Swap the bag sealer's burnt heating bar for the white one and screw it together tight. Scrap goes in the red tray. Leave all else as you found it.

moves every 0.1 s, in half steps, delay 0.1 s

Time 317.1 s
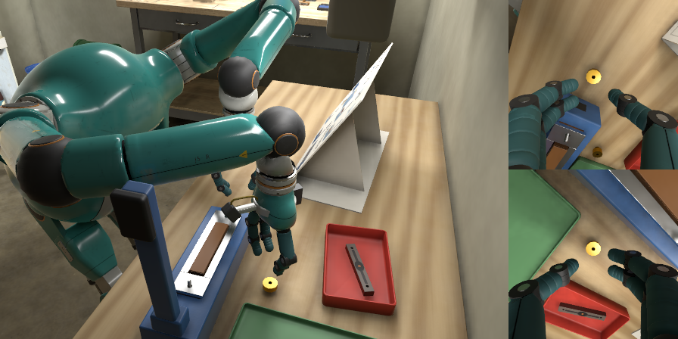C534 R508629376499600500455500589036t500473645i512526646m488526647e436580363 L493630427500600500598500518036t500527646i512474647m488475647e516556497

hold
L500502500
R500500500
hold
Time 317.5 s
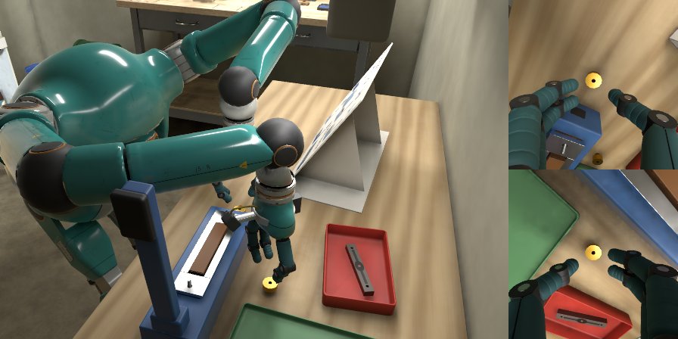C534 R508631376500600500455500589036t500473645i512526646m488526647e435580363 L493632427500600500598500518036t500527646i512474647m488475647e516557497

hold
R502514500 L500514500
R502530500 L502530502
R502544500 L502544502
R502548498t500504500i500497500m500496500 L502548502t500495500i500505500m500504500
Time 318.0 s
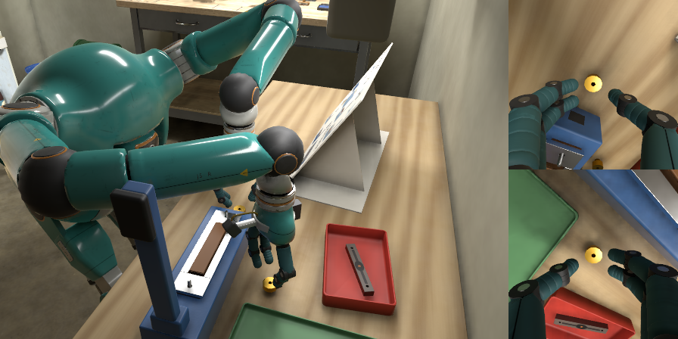C534 R509637376500600500455500589036t500473645i512526646m488526647e436583363 L493638427500600500598500517036t500527646i512474647m488475647e517559496

R502536500t500511500i500489500m500489500 L502538502t500491500i500508500m500507500
R502522500t500503499i500498500m500498499 L502522500t500496499i500503499m500503499
R500508500500498500500t500502500i500499500m500498500 L500508500t500497500i500503500m500503500
Rt500504500i500496500m500495500 L500502500500498500500t500495500i500505500m500505500
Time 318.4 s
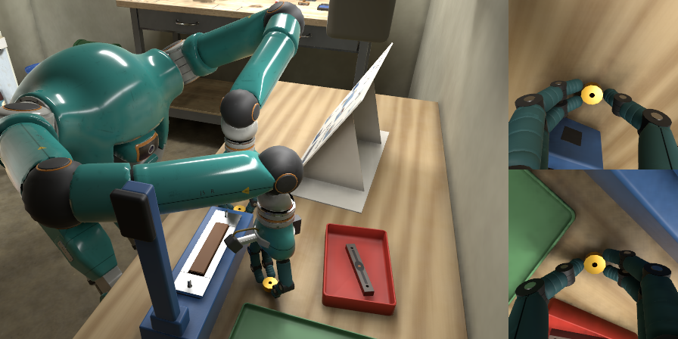C534 R509643376500600500455500589025t500479645i512521646m488521646e436586362 L494644427500600500598500517025t500521645i512479646m488479646e518562495

R500500500t500504501i500496501m500496501 Lt500495500i500504500m500504500
Rt500504500i500496500m500495500 L500500500500500500500i500505500m500505500
Rt500501500i500501500m500499500 Lt500498499i500501499m500502499
R500500500t500504498i500498499m500496498 Lt500494497i500504498m500504498
R500496500t500507497i500496498m500494497 L500496500t500491496i500506497m500506497
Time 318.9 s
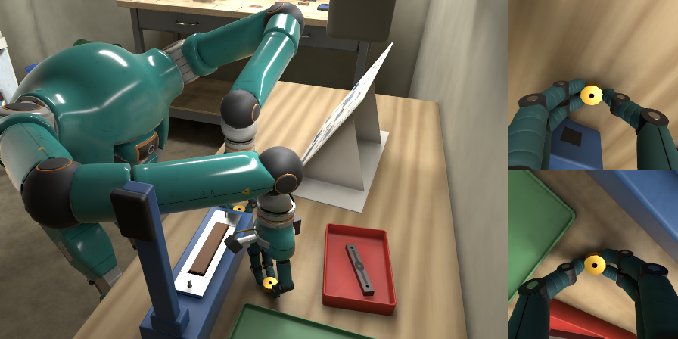C534 R509643376500600500454500589020t500481646i512518647m488518647e436586362 L493644427500600500598500518020t500519646i512482647m488482647e518562495

R500492500t500508497i500495498 L500490500m500506498
R500482500i500494498m500493498 L500482500500502500500
R500472500t500506498i500496499m500494499e499482504 L500474500
R500460500t500505498i500497499m500495499e497472505 L500460500i500506499m500507498
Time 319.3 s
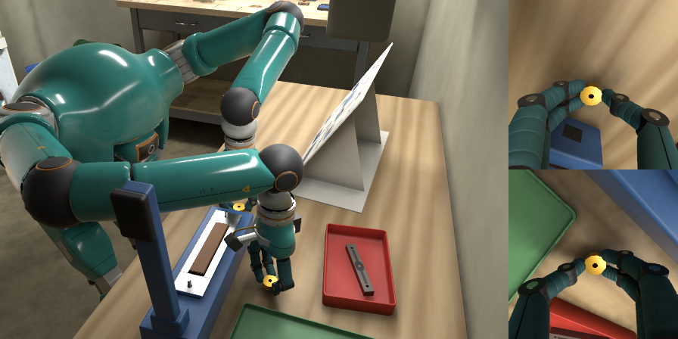C534 R509640376500600500454500589017t500483645i512517646m488517646e436584363 L494641427500600500599500517018t500517645i512483646m488482646e517561496

R500450500e497476505 L500448502t500495499i500504500m500505499
R500440500e500474508 L498440500i500504499
R500436502 L498436500
R500436502 L500436502
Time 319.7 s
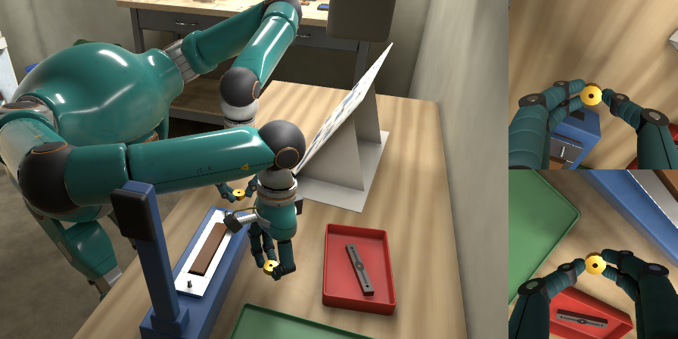C534 R509630376500600500455500589018t500483645i512517646m488517647e436580364 L493631427500600500599500517019t500518645i512482647m488482646e516557497

R500442500 L500442500
R500456500 L500456500
R500468500 L500468500
R500482500 L500482500
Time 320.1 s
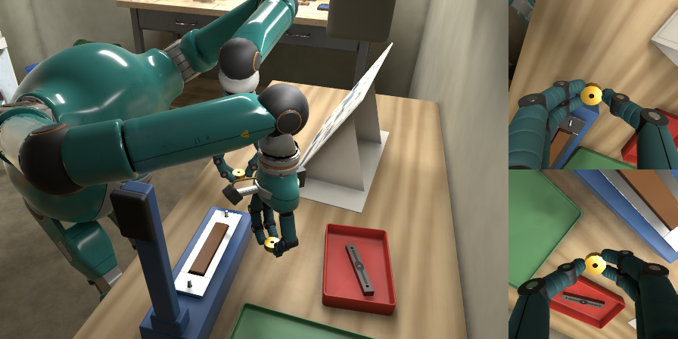C534 R509617376500600500455500589018t500483645i512517646m488517647e437574366 L493618427500600500599500517019t500518645i512483646m488482647e514552500

hold
hold
hold
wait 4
R486500497 L498500491500494500500
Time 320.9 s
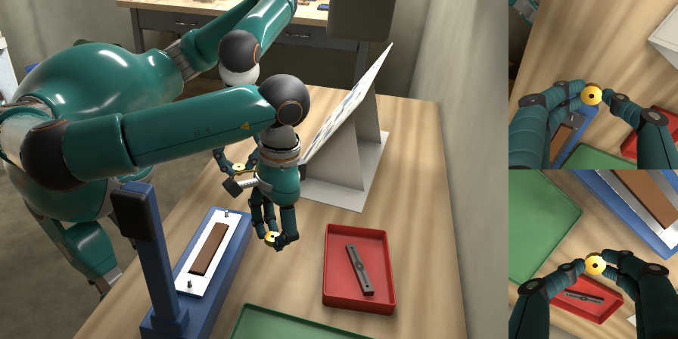C534 R509616376500600500455500589018t500483645i512517646m488517647e437574367 L494617427500600500599500517019t500518645i512483646m488482647e514552500

R469498490 L494498480500486500500
R445494480 L487494463500474500500e475490464
R424492474e423490459 L484492448500464500500
R408492469 L482492437500460500500
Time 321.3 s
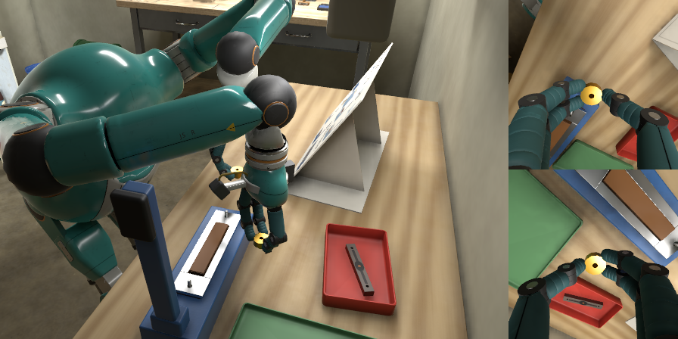C534 R502615374500600500455500589018t500483645i512517646m488517647e431574362 L492616423500600500596500528019t500518645i512483646m488482647e511551495

R405492468t500507498i500496499m500493498 L481494435500458500500
R414500470500500500500i500495499 L484500441500460500500
R429506477t500508498 L487506452498468500500
R454510486t500506498i500496499 L492510470498480500500
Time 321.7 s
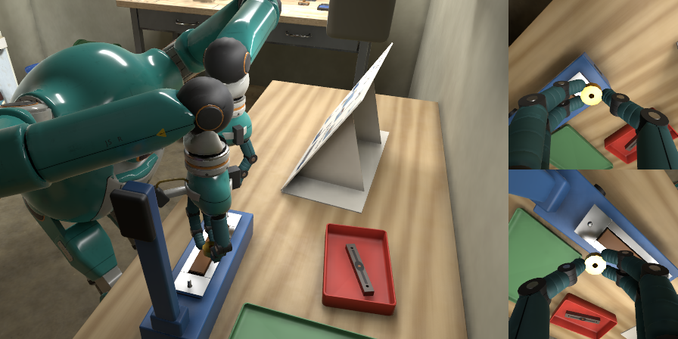C534 R480615366500600500455500589017t500483645i512517646m488517647e407573353 L488616408500600501581500558019t500518645i512483646m488482647e501552481

R477510493i500497499m500494498 L497510485500490500500
Rt500505498 L499506496500496500500
R500502500 L500502500498498500500
R500500500
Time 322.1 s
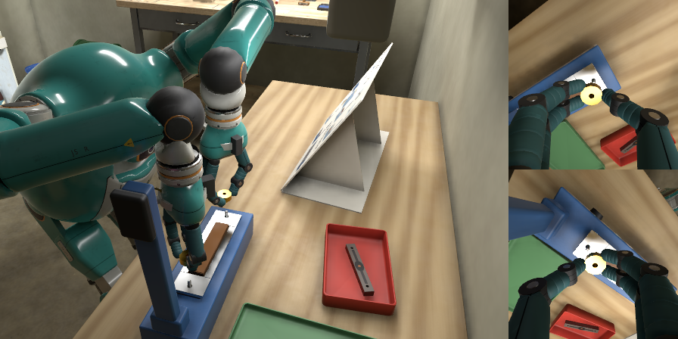C534 R476616365500600500454500589017t500483645i512517646m488517647e404574352 L487617405500600501577500564019t500518645i512483646m488482647e500553478

hold
R500500498
R501504494 L502504500
R500510490 L502510500
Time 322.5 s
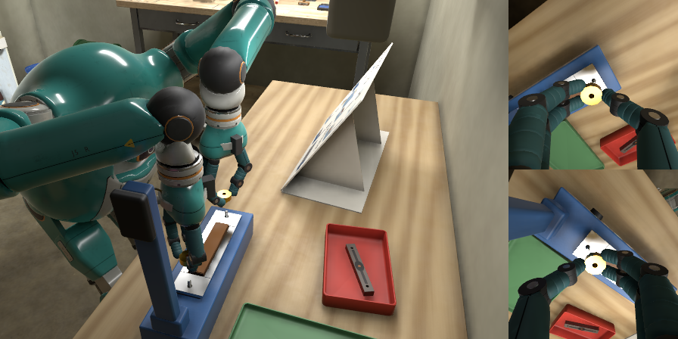C534 R476617365500600500455500589018t500483645i512517646m488517647e404574352 L487617405500600500577500564019t500518645i512483646m488482647e500552479

R499516485 L504516503
R499520485 L504520503
R500522490 L502522502
R501520496 L500520500
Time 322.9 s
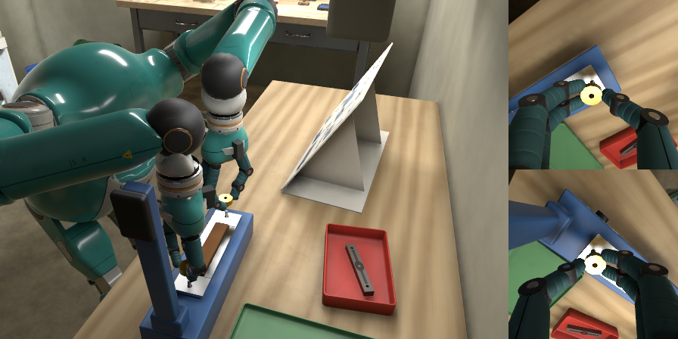C534 R476620362500600500455500589018t500483645i512517646m488517647e404576351 L488620405500600500577500564019t500518645i512483646m488482647e501553479

R500516500 L500516500
R500514500 L500514500
R500512500 L500512500
R500514500t500507497i500497499 L500508500
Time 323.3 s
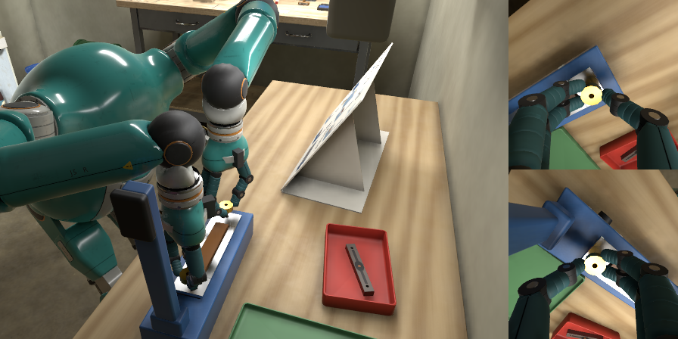C534 R476623362500600500455500589017t500482645i512517646m488516646e403577351 L488625405500600500577500564019t500518645i512483646m488482647e502555479

Rt500508497i500496499 L500504500
Rm500494498
Ri500495499
hold
